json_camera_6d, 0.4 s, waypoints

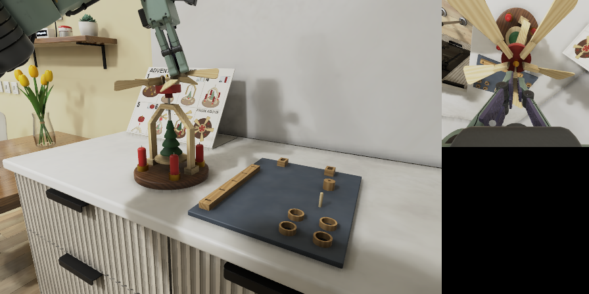R -97 -185 614, 28 93 24, 10 -27 96, 7. Base. Camera 268, 2 -96 -28
{"arm": {"position": [-0.097, -0.185, 0.614], "rotation": [-0.956, 0.240, 0.171, 0.102, -0.274, 0.956], "gripper": 0.007}, "base": [0.000, 0.000, 0.000]}

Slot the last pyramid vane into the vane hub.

{"arm": {"position": [-0.096, -0.177, 0.617], "rotation": [-0.956, 0.240, 0.171, 0.102, -0.274, 0.956], "gripper": 0.000}, "base": [0.000, 0.000, 0.000]}
